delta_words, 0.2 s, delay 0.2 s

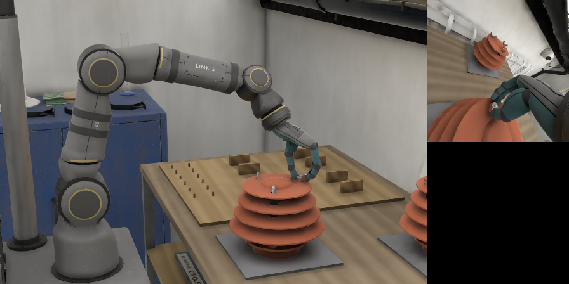R 179 461 1320, 1 100 1, 87 0 -48, 15, tips 6 26 104, 20 52 105, 7 54 106. Base. Camera 628, 0 28 96, 100 1 0

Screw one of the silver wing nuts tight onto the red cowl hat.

R right 2 near 1 cw 25 close 14t507504500i500499500m499497499 B500500500
